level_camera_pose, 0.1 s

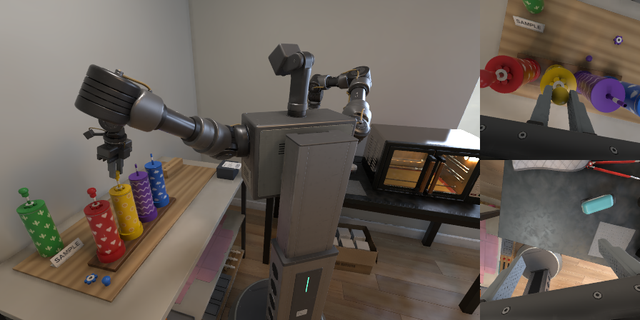R 451 418 1355, 0 100 0, 97 0 24, 110. L -448 382 704, -24 97 5, 24 1 97, 24. Base. Camera 1532, 0 43 90, 100 0 0
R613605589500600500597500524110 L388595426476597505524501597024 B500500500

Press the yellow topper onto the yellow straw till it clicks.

L388597426476597505524501597016
